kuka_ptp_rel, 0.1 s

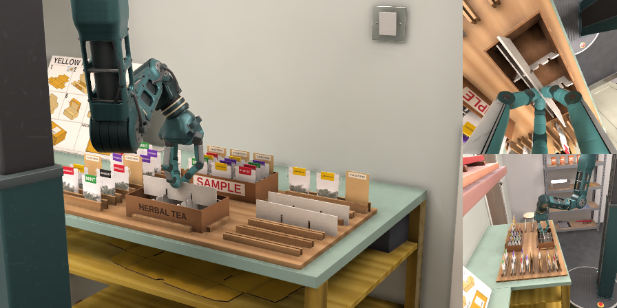R joints -41 5 104 -38 -104 -107, 358 169 94, -6 2 -100, -72 69 6, 0, tips 0 -7 151, 9 5 152, -6 3 151. Torso joints 758. Base. Camera -599 -1185 614, 61 75 -27, 77 -64 -1

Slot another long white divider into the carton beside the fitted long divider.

PTP_REL {A1 -0.04, A2 -0.19, A3 -0.73, A4 0.12, A5 0.72, A6 0.61}
GRIP(1.3)
